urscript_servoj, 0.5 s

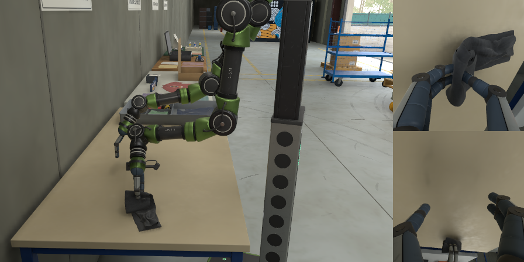R joints -24 26 54 31 -49 151, 581 81 912, -16 17 -97, -72 -69 0, 110, tips 0 -64 145, 12 63 147, -12 63 147. L joints 9 -2 84 -49 -95 -75, 392 377 875, -7 17 -98, -37 91 18, 7, tips 0 11 142, 12 -14 146, -12 -13 146. Torso joints 803. Base. Camera -188 1463 1556, 29 -90 -32, -95 -31 2
servoj([-0.4167, 0.4552, 0.9461, 0.5410, -0.8485, 2.6356]) # right
rq_move(34) # right
set_thumb([0.000, -0.064, 0.145]) # right
set_index([0.012, 0.063, 0.147]) # right
set_middle([-0.012, 0.063, 0.147]) # right
servoj([0.1519, -0.0429, 1.4713, -0.8511, -1.6552, -1.3136]) # left
rq_move(241) # left
set_thumb([0.000, 0.011, 0.142]) # left
set_index([0.012, -0.014, 0.146]) # left
set_middle([-0.012, -0.013, 0.146]) # left
set_torso([0.803])
set_base([0.000, 0.000, 0.0000])

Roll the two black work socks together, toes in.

rq_move(33) # right
servoj([0.2913, -0.0728, 1.6118, -0.5328, -1.6288, -1.4079]) # left
rq_move(255) # left
set_thumb([0.000, -0.011, 0.130]) # left
set_index([0.012, 0.007, 0.137]) # left
set_middle([-0.012, 0.007, 0.137]) # left
